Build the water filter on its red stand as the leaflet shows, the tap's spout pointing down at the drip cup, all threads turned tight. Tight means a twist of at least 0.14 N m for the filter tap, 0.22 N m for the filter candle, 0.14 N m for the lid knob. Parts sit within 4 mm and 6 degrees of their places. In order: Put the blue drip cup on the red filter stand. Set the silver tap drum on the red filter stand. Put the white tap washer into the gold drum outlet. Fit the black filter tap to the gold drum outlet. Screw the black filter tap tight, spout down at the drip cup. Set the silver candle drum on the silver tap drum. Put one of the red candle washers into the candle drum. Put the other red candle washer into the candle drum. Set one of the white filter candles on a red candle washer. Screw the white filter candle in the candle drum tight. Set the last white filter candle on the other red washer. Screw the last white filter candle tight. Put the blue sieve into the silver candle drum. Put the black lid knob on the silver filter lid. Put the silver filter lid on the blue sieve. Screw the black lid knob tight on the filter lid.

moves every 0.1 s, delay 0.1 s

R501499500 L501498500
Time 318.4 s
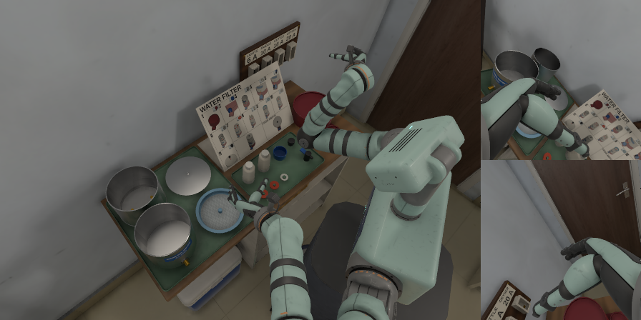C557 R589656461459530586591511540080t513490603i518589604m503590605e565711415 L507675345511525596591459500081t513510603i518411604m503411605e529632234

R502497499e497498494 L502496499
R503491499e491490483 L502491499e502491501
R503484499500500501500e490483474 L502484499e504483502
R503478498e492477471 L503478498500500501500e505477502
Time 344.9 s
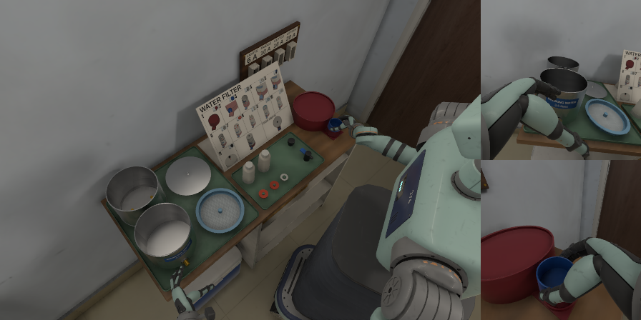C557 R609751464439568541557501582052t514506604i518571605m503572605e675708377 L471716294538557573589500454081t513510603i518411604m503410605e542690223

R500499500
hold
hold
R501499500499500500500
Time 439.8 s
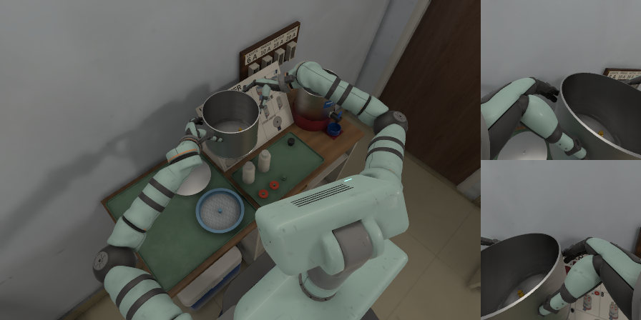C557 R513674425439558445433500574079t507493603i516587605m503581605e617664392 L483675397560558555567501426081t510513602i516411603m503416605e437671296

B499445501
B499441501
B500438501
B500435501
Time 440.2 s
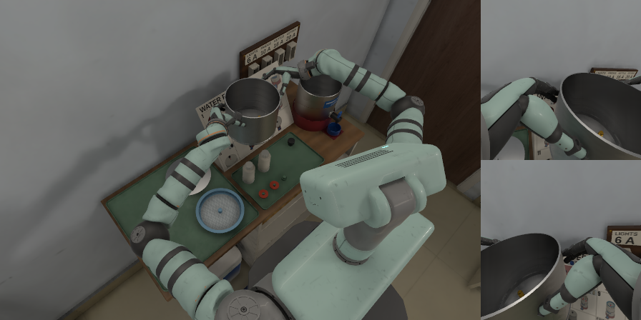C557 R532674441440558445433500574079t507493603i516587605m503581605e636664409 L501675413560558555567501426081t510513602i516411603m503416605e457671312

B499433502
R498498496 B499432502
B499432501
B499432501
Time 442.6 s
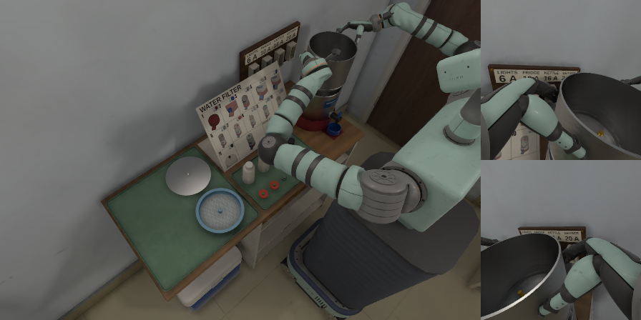C557 R602675503440558444432500573079t507493603i516587605m503581605e704664469 L572675475559558556568500427081t510512602i515411603m502416606e526671371

hold
hold
R497504497500499500500 L503505501500499499500
R496510499 L502511502499499498500
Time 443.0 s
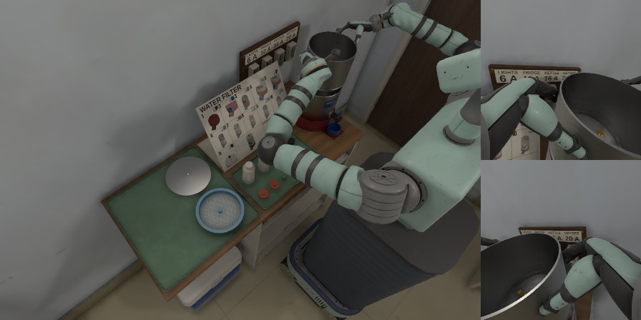C557 R602675503440558444432500573079t507493603i516587605m503581605e704665469 L572675475559558556568500427081t510512602i515411603m502416606e526672371

R495511499499498499500 L502511501499499498500
R495509498 L502508500
R496504496 L502504500500499499500
hold
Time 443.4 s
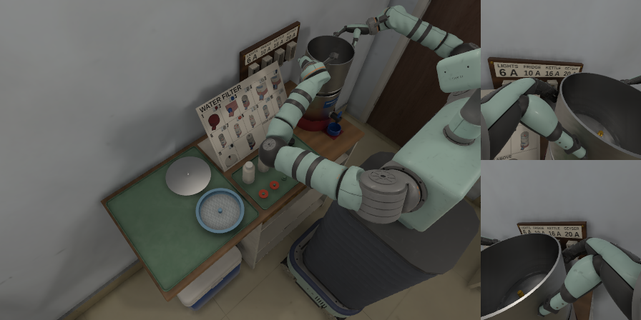C557 R601680505442558443430502572079t507493603i516587605m503581605e701667470 L571680476559558556570498428081t510512602i515411603m502416606e527675371

hold
hold
R498502495 L503503499
R499507495500500500500 L503508499
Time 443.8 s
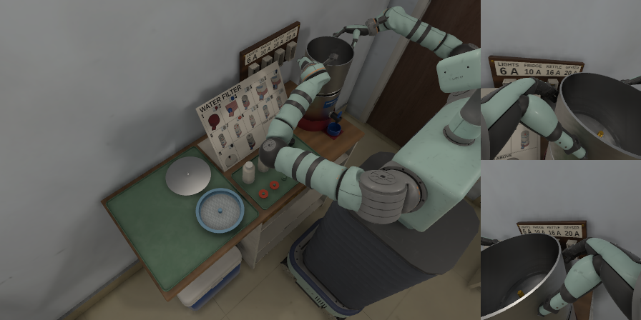C557 R601680504442558443430502572079t507493603i516587605m503581605e701668470 L571681475559558557570498429081t509512602i515411603m502416606e527675370

R499509495 L503509500
R498507495 L503507500
R498503495 L503504499
hold
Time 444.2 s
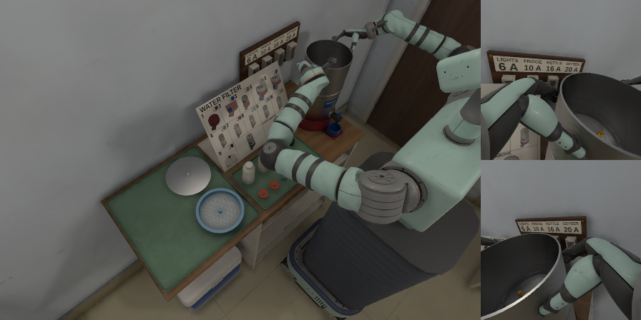C557 R601685504442558443431502572079t507493603i516587605m503581605e702669469 L571685476559557557570498429081t510512602i515411603m502416606e528678370

hold
hold
R500498498 L500498498t505492503i501506502m500501500
R503498500t506506502i501497501m500501500 L498498495t502497501i500502501
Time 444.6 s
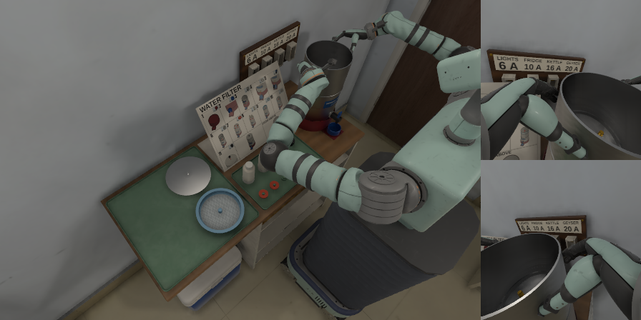C557 R601685504442558443430502572078t507493603i516587605m503580605e702670469 L572685475559557557570498429081t510512602i516411604m503416606e527678370

R505498501t505500501i501500500m500506501 L496498493t499501500i500499500m500499500
R506498502t503494499i501504499m500509500 L494498493i500498499m500498500
R506498503m500508500 L493499493t499502499i500497499m500495500
R506498503 L494499493t501500500i501498499m500495499
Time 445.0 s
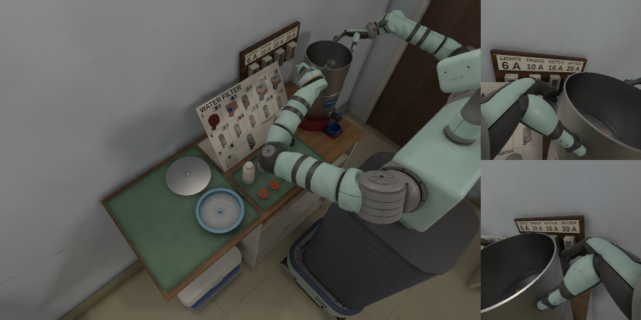C557 R603685506442558443430502572080t512493604i518586605m503587606e702670469 L570685473559557557570498429081t510512602i516410603m503416606e526678367

R504498502 L496498495t502499501i501500501m501496500
hold
R500498498 Li501502501m501499500
hold
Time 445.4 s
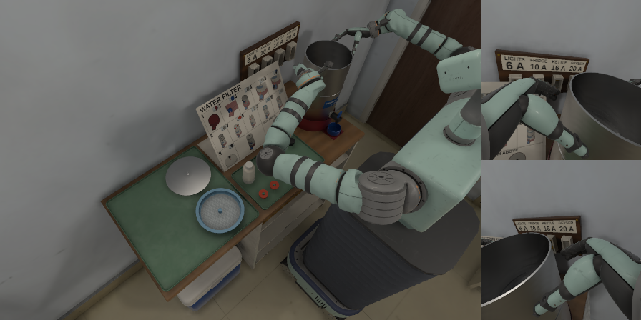C557 R605685507442558443430502572080t512490603i518589604m503590605e702670469 L568685472559557557570498429081t512511603i517410604m503411606e525678366

Lt501500500
hold
R499498498
R499498497 L499498497
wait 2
